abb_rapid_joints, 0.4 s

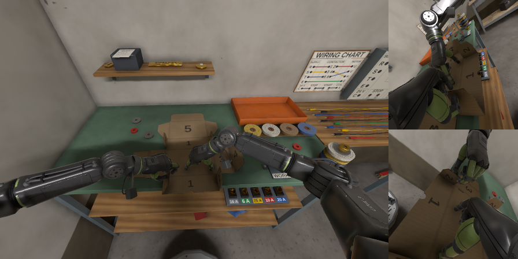R joints 55 31 -71 89 84 -58 -40, 457 -38 14, 0 1 -100, 7 100 1, 68, tips 14 -11 123, 15 100 125, 6 44 75, -10 40 66, -21 39 60. L joints 57 55 -83 115 70 -29 -8, 410 83 47, 10 -22 -97, -41 88 -24, 5, tips 20 -35 104, 17 -65 108, 6 -44 74, -10 -41 66, -22 -39 60. Torso joints 471. Base. Camera 102 -5 595, 72 -3 -69, -5 -100 0
T_ROB_R: MoveAbsJ [54.9,31.2,-70.6,88.9,83.8,-58.2,-40.4], vmax, fine, tool0;
T_ROB_R: g_MoveTo 67.5;
T_ROB_R: Set_thumb [14.4,-10.9,122.7];
T_ROB_R: Set_index [14.8,99.7,125.2];
T_ROB_R: Set_middle [6.0,43.5,74.6];
T_ROB_R: Set_ring [-10.0,40.4,66.2];
T_ROB_R: Set_little [-21.5,39.4,59.8];
T_ROB_L: MoveAbsJ [57.2,54.8,-83.5,114.9,70.3,-29.1,-7.6], vmax, fine, tool0;
T_ROB_L: g_MoveTo 4.7;
T_ROB_L: Set_thumb [19.6,-34.6,104.2];
T_ROB_L: Set_index [17.5,-65.1,107.5];
T_ROB_L: Set_middle [6.2,-43.5,74.2];
T_ROB_L: Set_ring [-9.8,-40.6,65.8];
T_ROB_L: Set_little [-21.7,-39.2,59.9];
Set_torso [471.5];
Set_base [0.0,0.0,0.0];

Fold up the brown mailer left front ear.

T_ROB_R: MoveAbsJ [54.6,30.3,-72.1,87.6,82.4,-58.6,-40.0], vmax, fine, tool0;
T_ROB_R: g_MoveTo 52.9;
T_ROB_R: Set_thumb [17.2,-7.9,123.7];
T_ROB_R: Set_index [17.8,91.7,127.2];
T_ROB_R: Set_middle [6.0,43.6,74.7];
T_ROB_R: Set_ring [-10.1,40.7,66.3];
T_ROB_R: Set_little [-21.0,39.6,59.5];
T_ROB_L: MoveAbsJ [54.3,47.7,-84.1,110.6,60.6,-32.6,-1.0], vmax, fine, tool0;
T_ROB_L: g_MoveTo 11.1;
T_ROB_L: Set_thumb [17.3,-27.6,107.6];
T_ROB_L: Set_index [17.0,-64.8,107.6];
T_ROB_L: Set_middle [6.2,-43.7,74.7];
T_ROB_L: Set_ring [-9.9,-40.6,65.8];
T_ROB_L: Set_little [-21.5,-39.2,60.0];
Set_base [-0.1,0.1,0.0];
